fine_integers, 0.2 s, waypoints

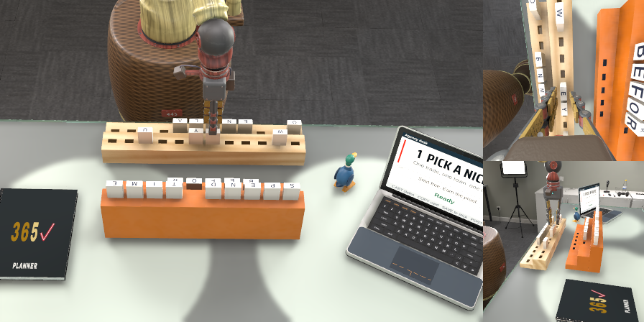R 490 101 126, 0 0 -100, 100 -6 0, 28. Camera 1821 -1 1590, -63 9 -77, 8 100 4
48950,10099,12625,22893,21490,-44,2778

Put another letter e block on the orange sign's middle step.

48913,10171,11573,22897,21494,-41,2776
